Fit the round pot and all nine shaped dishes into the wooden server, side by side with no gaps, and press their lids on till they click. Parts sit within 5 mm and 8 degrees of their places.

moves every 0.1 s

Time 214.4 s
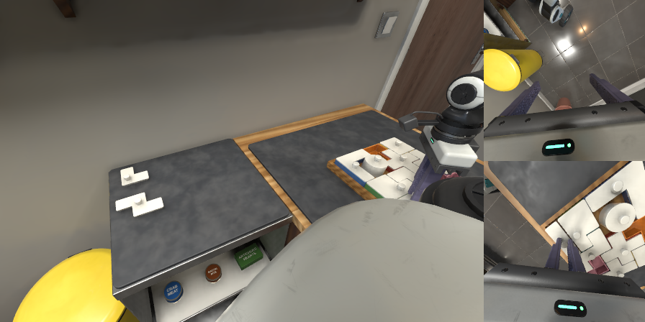C540 R605609341509600497533500594017e620532272 L382595195500600500501500400128e413516128 E452540

R502501500
hold
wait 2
R500501500
R500501501
hold
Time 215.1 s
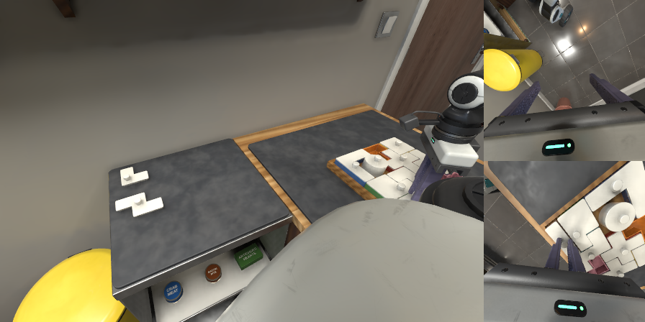C540 R605609341509600497534500594017e620532272 L382595195500600500501500400128e413516128 E452540

hold
R499501500
R498501500
hold
hold
R499501500
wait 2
R499501499
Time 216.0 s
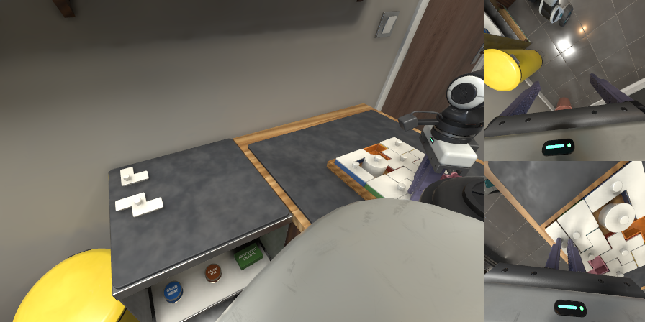C540 R605609341509600497533500594017e620532272 L382595195500600500501500400128e413516128 E452540

R499501498
hold
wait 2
R500501498
hold
R501501498
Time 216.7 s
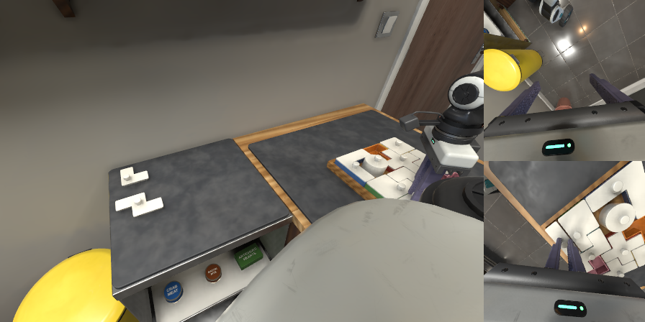C540 R605609341508600498534499594017e620532271 L382595195500600500501500400128e413516128 E452540

hold
hold
hold
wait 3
R501501500
hold
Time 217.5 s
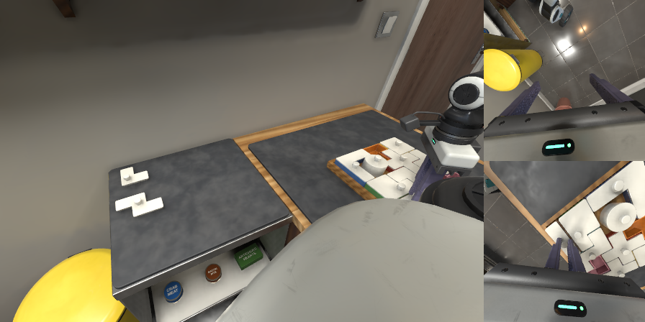C540 R605609341508600497533500594017e620532271 L382595195500600500501500400128e413516128 E452540

hold
R502501501
R502501502
hold
hold
R500497501
